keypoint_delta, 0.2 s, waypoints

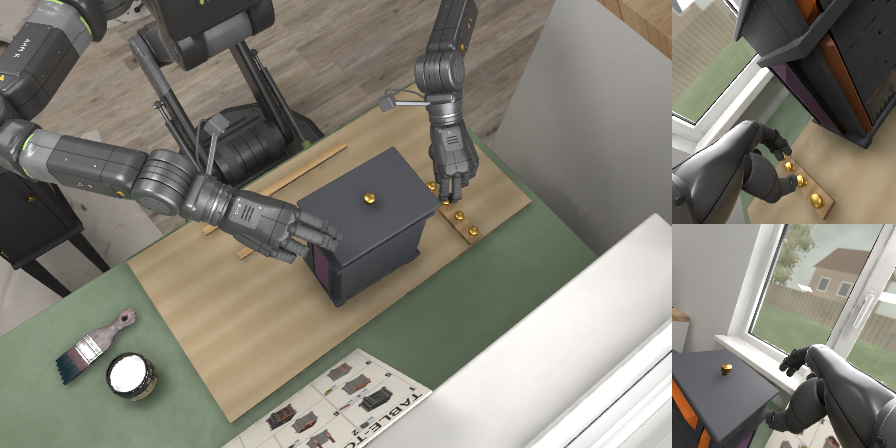R -25 799 362, 61 79 2, 71 -53 -47, 60, tips 15 9 125, 24 84 125, 7 84 126, -10 40 66, -22 39 59. L 215 1007 557, 9 99 -14, -22 15 96, 28, tips 15 -25 124, 24 -68 125, 6 -69 125, -10 -40 66, -21 -39 60. Base. Camera 1887, 1 90 43, 100 -1 0

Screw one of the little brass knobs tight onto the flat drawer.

R500500500497502502503497498t500500500i500500500m500500500r500500500l500500500 L545504453489498528485508517t500500500m500500500r500500500l500500500 B500500500
